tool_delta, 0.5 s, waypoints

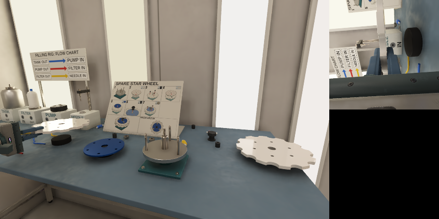R -509 219 615, 39 6 92, 0 100 -6, 10. Base. Camera 1172, -1 23 97, 100 2 0

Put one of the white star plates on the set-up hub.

R695458481505536501490 B500500500
